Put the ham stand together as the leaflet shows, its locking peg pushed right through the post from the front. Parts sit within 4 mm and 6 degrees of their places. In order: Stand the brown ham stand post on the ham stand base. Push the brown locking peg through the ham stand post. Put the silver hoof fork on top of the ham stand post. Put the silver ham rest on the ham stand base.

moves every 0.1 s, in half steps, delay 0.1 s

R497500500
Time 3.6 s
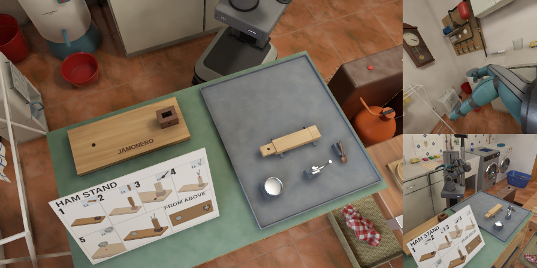C567 R505699476416539461455493589080t513490603i518589604m503590605e601723524

B502499503
B506498510
B512496521
B518494532
B524491543
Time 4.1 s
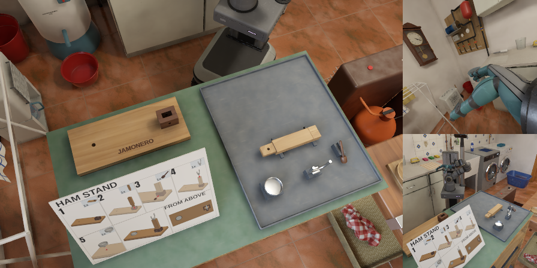C567 R507699471418538458452493587080t513490603i518589604m503590605e600723523

B530490552
B535489560
B539488567
B542487573
B544486577
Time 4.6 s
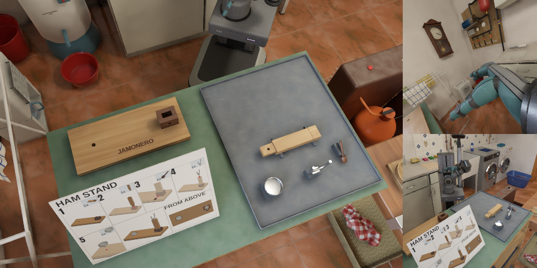C567 R515699449429538441434493575080t513490603i518589604m503590605e596723520

B546485581
B548485583
B548486582
B547486580
B545486578
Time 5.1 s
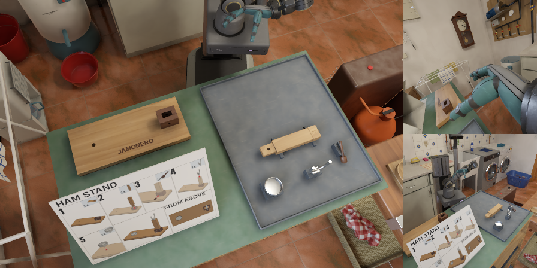C567 R534699421449539423415493553080t513490603i518589604m503590605e591723513

B542487574
B538488567
B534489560
B530490552
B525492543
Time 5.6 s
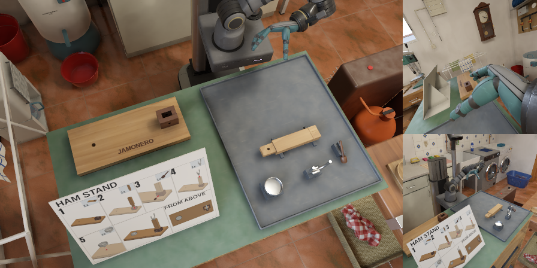C567 R556699404469539413405493530080t513490603i518589604m503590605e589723506

B519494533
B512496522
B506497511
hold
hold
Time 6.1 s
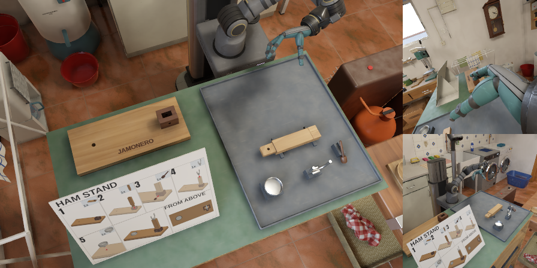C567 R565699399477539411403493522080t513490603i518589604m503590605e589723503

hold
hold
R491454502504486499500t500501500i500499500m500499500
R486410505509472498500t500506501i500494501m500493500
R468374506513460497500t500511501i500488501m500488500
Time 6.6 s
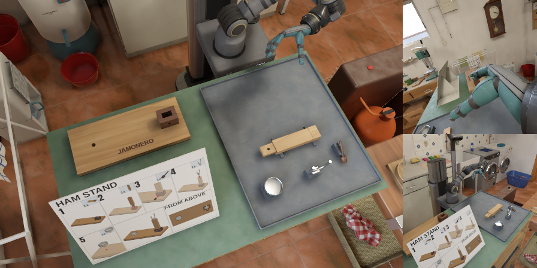C567 R565696399480539410402493519080t513490603i518588605m503589605e588723503

R454366503517454498500t500508501i500493501m500488500
R434374494520452501500t500506500i500495500m500495500
R418390482521454506500t500504500i500498500
R408418464523456509500t501517500i500489500m500496500
R404444448525458513500t500502500i500499500m500499500
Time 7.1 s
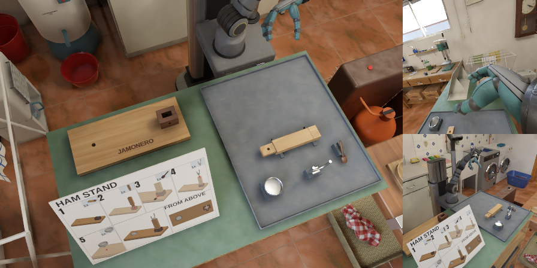C567 R556673399506551414401492488063t513502604i518577606m503578605e571706503

R410474433527460516500m500499500
R420498424528460520500i500504500
R435522416530464522500
R451540413529464525500t500498500
R466554413531466526500
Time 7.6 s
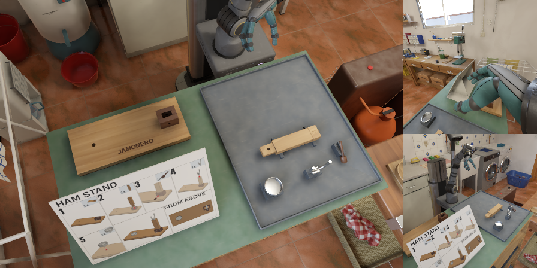C567 R541670387520568429409486461060t513503605i518576606m503576605e552695493

R482564415529468528500
R497570418528468529500
R510574423526468530500
R522574428526468530500
R532578433526468533500
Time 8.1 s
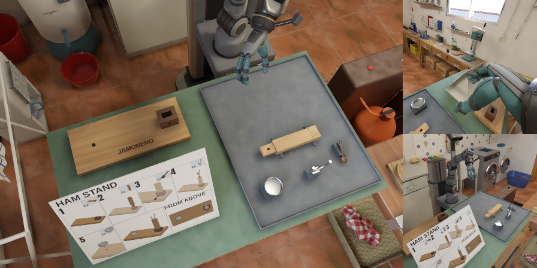C567 R539684372519584448423480440061t513502605i518576606m503576605e537693480

R541580438526468533500
R549582441525468534500
R556582449523468536500
R560582456522468534500
R565580462520468535500
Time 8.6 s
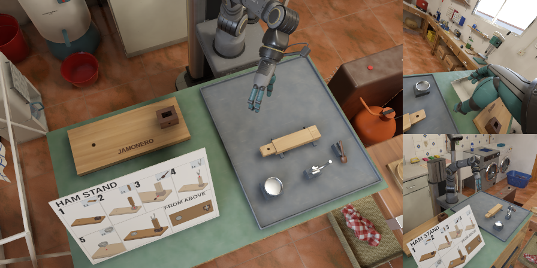C567 R547699361507594467443476421061t513502605i518576606m503576605e529697465

R566578466520468535500
R570578471520468535500
R572576477519466537500
R575574482519466537500
R577572488517466538500e527528458
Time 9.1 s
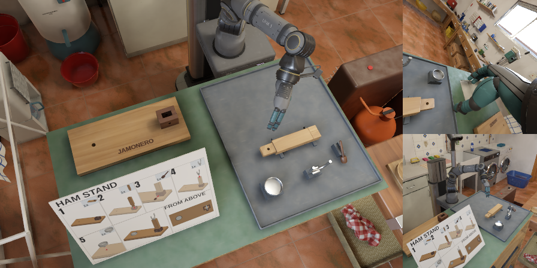C567 R559714356490597479467477408061t513502605i518576606m503576605e532702454

R578570493516466537500
R580568497514466538500
R579564503514466538500
R580564507514466538500
R581562511512466538500
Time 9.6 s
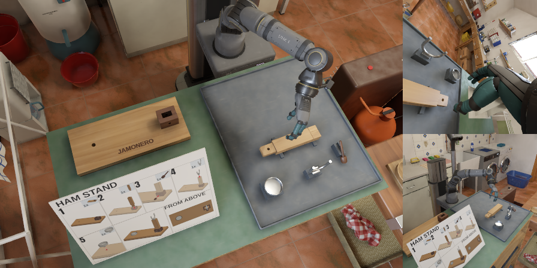C567 R574727355469594485494482402061t513502605i518576606m503576605e538707447

R583560516512466538500
R582556521510466536500
R582554524510466536500
R579550527509466537500
R576546529507468536500e538522488
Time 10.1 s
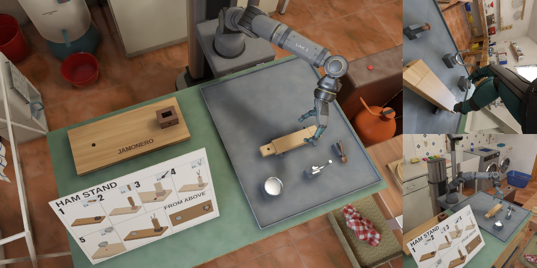C567 R589738358451585483519492402061t513502605i518576606m503576605e546711444

R562536526507472529500e530518492
R547528520504480520500
R526516512503488513500
R514508507
hold
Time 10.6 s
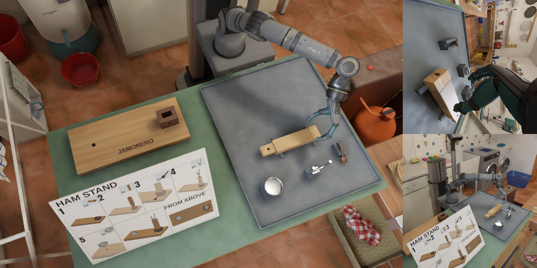C567 R599744362440577478534500406061t513502605i518576606m503576605e552714442

R500500500500498500500
hold
hold
hold
R478518493
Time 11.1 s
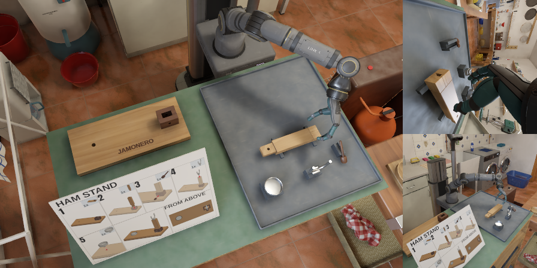C567 R599745362440576477535500406061t513502605i518576606m503576605e552714442

R457536484
R439550479
R435556477
R439552479
R447548482
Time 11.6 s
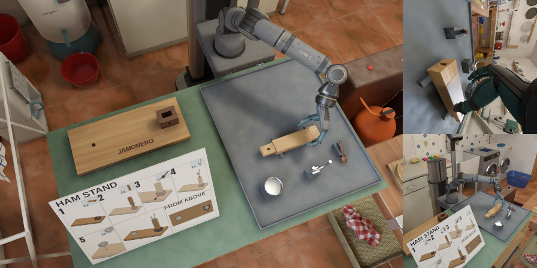C567 R591752359440576477536500407061t513502605i518576606m503576605e547712442

R458540486
R468534488
R478524493
R483518493e485504495
hold
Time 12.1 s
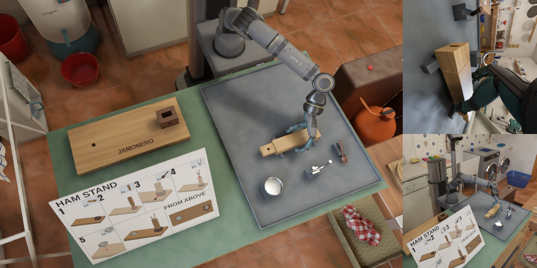C567 R584759357440577477535500407061t513502605i518576606m503576605e542712442

hold
hold
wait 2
R497502500499498498500t500505500i500497500m500495500
R497504500
Ri500497500m500495500
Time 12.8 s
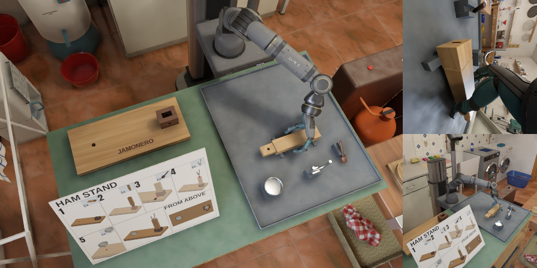C567 R583760356440577477536500407060t513503605i518576606m503576605e541712442

Rt500504500i500497500m500495500
Rt500504500i500496500m500495500
Rt500504500m500495500
Rt500504500i500496500m500495500
Rt500504500i500496500m500495500
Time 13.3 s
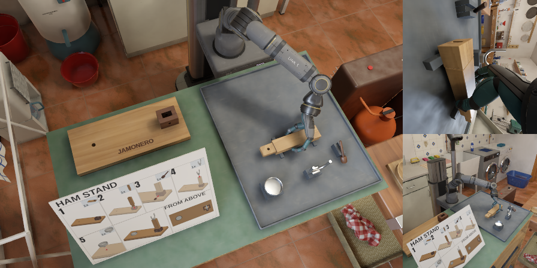C567 R583761356441577476536499407047t513509605i518571606m504568605e540712442

Rt500499500i500496500m500499500
Ri500495500
Ri500495500
Rt500501500i500499500
Rt500513499i500494499m500496499
Rt501524496i500488497m500492498
Rt502531492i499482495m500490497
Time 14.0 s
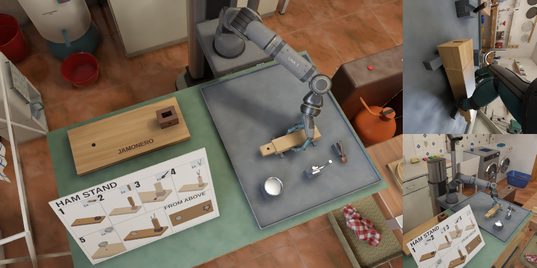C567 R583761356441577476536499407042t513510605i518565606m504565605e540712442

Rt502529493
Rt502530492i499481495m500488497
hold
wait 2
R496474498
R492450499500502497500
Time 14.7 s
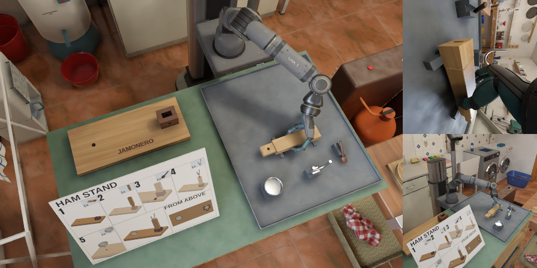C567 R583760356440577476536499407040t513512605i517564605m503565605e540712442

R473426500499508493500
R452416500498516489500
R423416500497524481500
R401420502496532474500
R386426504495536467500e449466547
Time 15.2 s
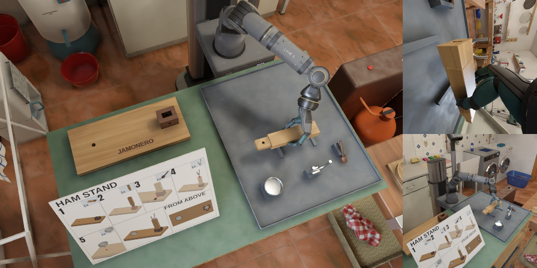C567 R575747356444580480528496404040t513512605i517564605m503565605e538708446

R383434506495538464500e450468549
R386440509494538463500e452470552
R390446511493536461500
R396450511490536461500
R400454513490536461500
